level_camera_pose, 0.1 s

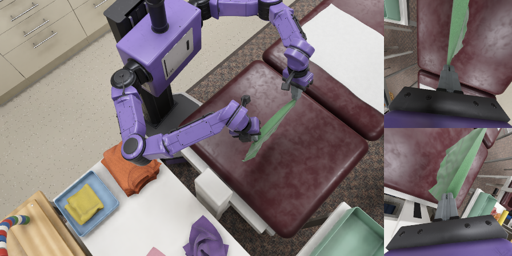R 187 964 380, 45 89 2, 89 -44 -7, 2. L 362 963 544, 21 95 -23, -65 31 69, 2. Base. Camera 2024, -3 92 40, 100 4 0
R547741345545589502589456493002 L590741386521595477435531569002 B500500500

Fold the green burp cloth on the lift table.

R547741345545589502589456493000 L590741386521595477435531569000
